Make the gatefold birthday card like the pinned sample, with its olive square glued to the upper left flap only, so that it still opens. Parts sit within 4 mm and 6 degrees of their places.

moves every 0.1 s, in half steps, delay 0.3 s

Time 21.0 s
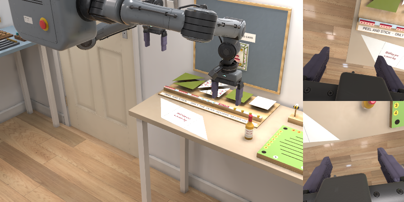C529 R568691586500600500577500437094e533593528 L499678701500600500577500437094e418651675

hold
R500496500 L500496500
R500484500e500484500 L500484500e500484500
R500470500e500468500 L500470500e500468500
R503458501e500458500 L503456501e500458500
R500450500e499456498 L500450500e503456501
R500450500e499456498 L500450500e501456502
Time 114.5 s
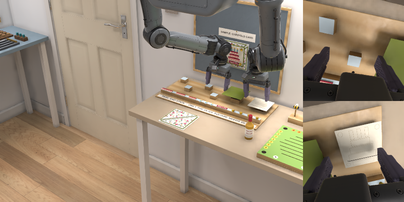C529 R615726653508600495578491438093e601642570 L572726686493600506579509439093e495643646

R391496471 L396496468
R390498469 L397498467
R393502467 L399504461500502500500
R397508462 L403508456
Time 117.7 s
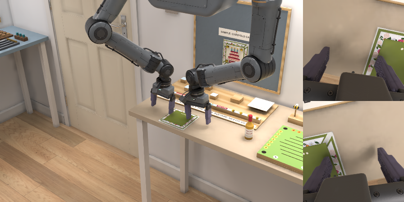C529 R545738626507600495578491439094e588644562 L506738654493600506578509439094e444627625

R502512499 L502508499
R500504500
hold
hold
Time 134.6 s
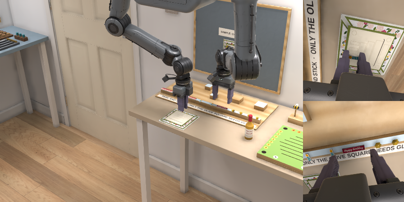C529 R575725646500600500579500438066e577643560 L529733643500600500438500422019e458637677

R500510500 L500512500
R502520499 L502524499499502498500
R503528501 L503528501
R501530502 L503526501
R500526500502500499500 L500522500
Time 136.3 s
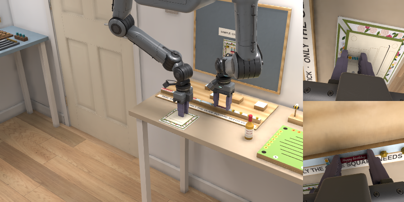C529 R575734646500600500578500438054e579643563 L529741643500600500437500422025e462638677

R448484450 L533450534
R426492433 L547448551
R415498430 L559454562
R405502441500502500500 L566468570500498500500
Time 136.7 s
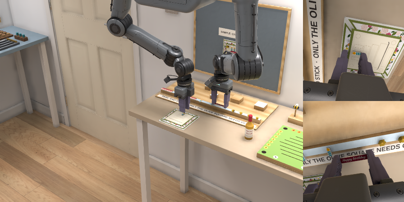C529 R569729640500600500578500438054e579642556 L533732647500600500437500422032e459638677

R398506457e515500502 L563484565
R390510478e500508531 L546494552
R389512498e478512549 L530498533
R387512511e462514556 L512500516
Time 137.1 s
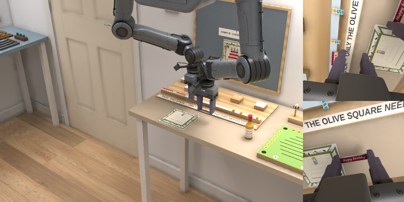C529 R548729627501600500578500437054e583640551 L546725661501600500438500422032e467640673

R398512513e453512554 L505500504500498500500
R425510511e460508541 L500500500
R451506509
R479502504
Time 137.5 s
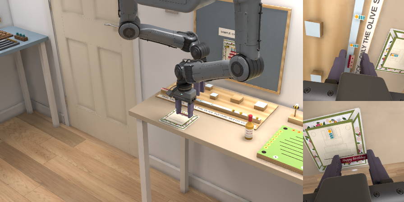C529 R525732628501600500578500437054e576643562 L550725666500600500438500421032e471641673

hold
hold
hold
hold
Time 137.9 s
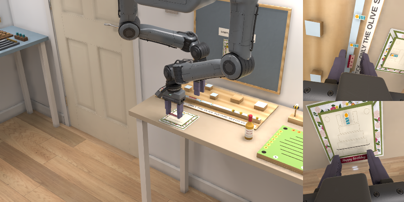C529 R518733629500600500578500437054e572643566 L550725665500600500439500421032e471641673

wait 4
R502514499 L502510499
R502526499498502501500 L502522499
R500528500 L500528500
R499526503500500500500 L500530500
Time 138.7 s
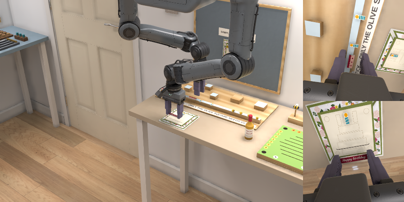C529 R518734629500600500578500437054e572643566 L551726665500600500439500421032e471641674

R501522502 L500526500
R501518502 L502520499
L499516498
R500504500500500500510 L499512498500502500484
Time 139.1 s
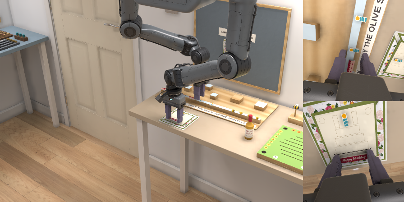C529 R518740629500600500578500437054e569644567 L551732665500600500439500421032e473640676

R500504500500500500505 L498506501
hold
hold
L500500500
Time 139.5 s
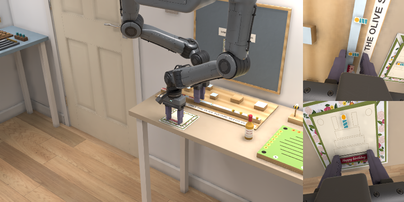C529 R518740629500600499578499437054e569643567 L551734665500600500438500421032e474640676

hold
R502500499 L500498500
R502486499 L500488500
R509470499500496500469 L496476498
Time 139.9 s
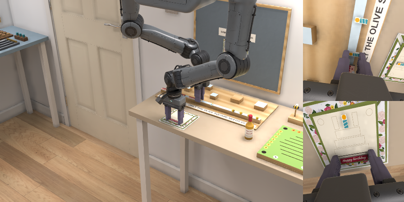C529 R518741629500600500578500437059e569644567 L551734665500600500438500422019e474640676

R529464498500478500500 L484474496
R552466496500460500500 L471480492
R567468494500448500500 L462488488
R573472493500444500500 L457496487
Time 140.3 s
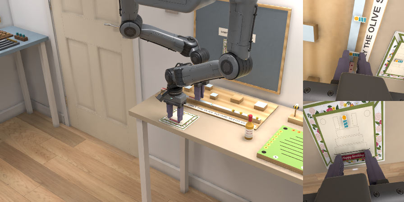C529 R521736629500600500582500443030e573643565 L549730665500600500438500422019e471640676

R575476496500444500500 L456500485
R576478498500442500500 L456502482
R577482500500442500500 L459504478
R579486503500444500500e533490485 L461506475
